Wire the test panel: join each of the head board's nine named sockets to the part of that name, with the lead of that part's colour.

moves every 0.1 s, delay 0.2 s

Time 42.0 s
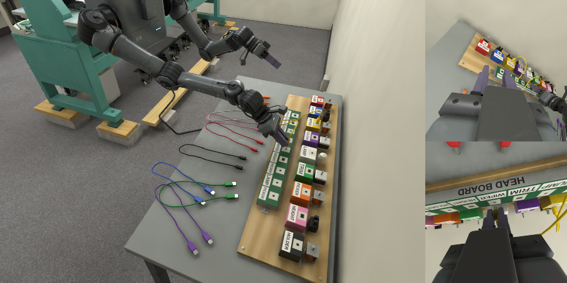C544 R572667420566570473538500593012e458628480 L577634514577545455475457413033e495656605

R500506500
hold
hold
R499507501
R498511501
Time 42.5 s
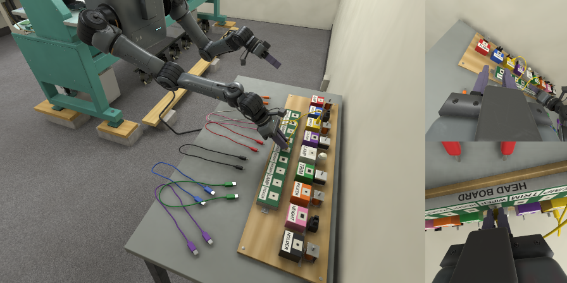C544 R572669420566570473538500593012e458628480 L577634514577545455475457413033e495656605

R497517501501500502500
R496523502502500504500
R495524502502500505500
R494526503
R493527503
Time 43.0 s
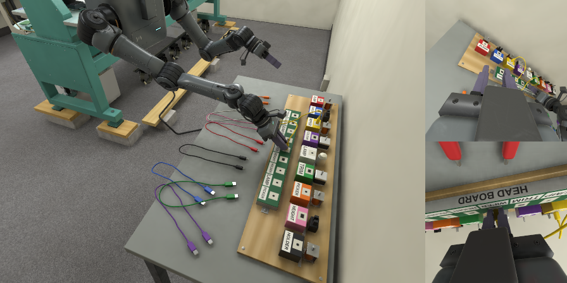C544 R572671420566570473537500593012e458629480 L577634513577545455475457413033e495656605

R493527503503501505500
hold
hold
R495520503502501505500
R496512502502501504500
R498505501502500502500e501497494
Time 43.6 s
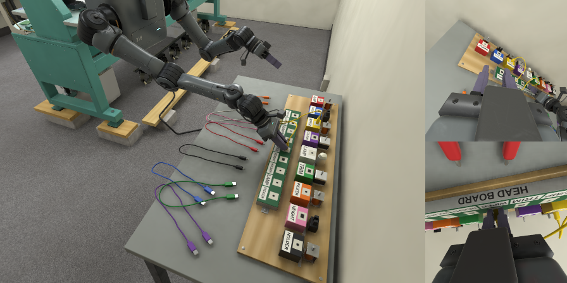C544 R572671420567569473537500593012e457629481 L578634513577545455475457413033e495656605

R499499501501500501500e500498495 Le502499501
R500497500
hold
hold
R500497501500500500521
